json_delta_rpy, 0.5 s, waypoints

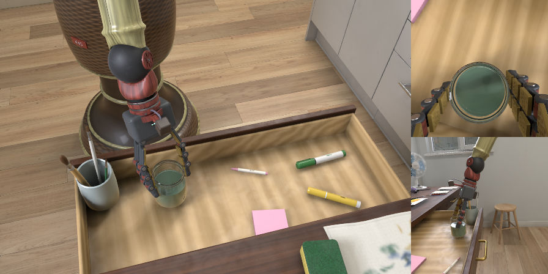R 499 544 86, 16 34 -93, 90 -43 0, 74. Camera 890 871 818, -56 -33 -76, -51 86 0

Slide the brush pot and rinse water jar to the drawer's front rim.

{"arm": {"position": {"x": -30.5, "y": -28.0, "z": -6.0}, "rotation": {"roll": 0.1, "pitch": 0.7, "yaw": -2.3}, "grip": 0.49}}
